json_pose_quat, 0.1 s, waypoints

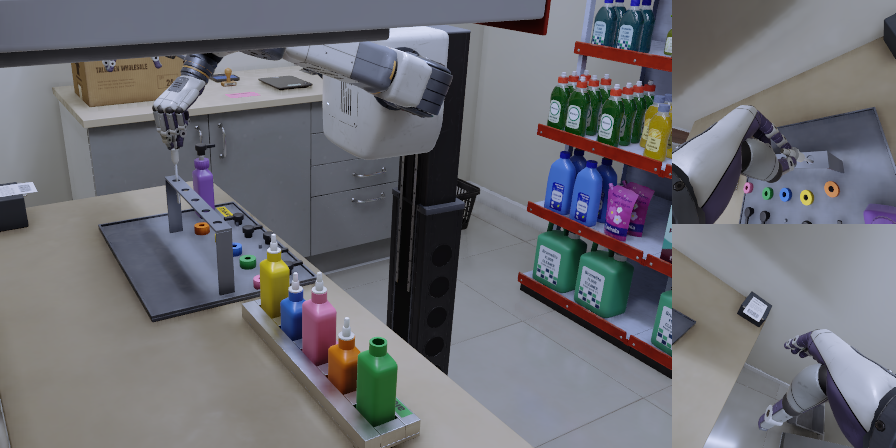R 491 -434 325, 0 0 -100, 100 0 0, 96, tips 15 -12 123, 21 106 124, 4 106 125, -13 107 122, -28 104 102. L 488 -64 226, 0 0 -100, -88 -47 0, 2, tips 15 -33 125, 16 -55 126, 6 -45 66, -10 -42 59, -21 -40 53. Base. Camera 792 1346 640, -40 -83 -39, -90 43 1
{"right": {"position": [0.491, -0.434, 0.325], "rotation": [0.000, -0.707, -0.707, 0.000], "gripper": 0.096, "thumb": [0.015, -0.012, 0.123], "index": [0.021, 0.106, 0.124], "middle": [0.004, 0.106, 0.125], "ring": [-0.013, 0.107, 0.122], "little": [-0.028, 0.104, 0.102]}, "left": {"position": [0.488, -0.064, 0.226], "rotation": [0.001, 0.857, -0.516, -0.001], "gripper": 0.002, "thumb": [0.015, -0.033, 0.125], "index": [0.016, -0.055, 0.126], "middle": [0.006, -0.045, 0.066], "ring": [-0.010, -0.042, 0.059], "little": [-0.021, -0.040, 0.053]}, "base": [0.000, 0.000, 0.000]}

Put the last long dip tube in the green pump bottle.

{"right": {"position": [0.492, -0.434, 0.325]}, "left": {"position": [0.489, -0.059, 0.272], "rotation": [0.001, 0.857, -0.516, -0.002], "gripper": 0.000, "thumb": [0.016, -0.040, 0.122], "index": [0.017, -0.049, 0.124], "middle": [0.006, -0.044, 0.067], "ring": [-0.010, -0.041, 0.059], "little": [-0.021, -0.040, 0.054]}}
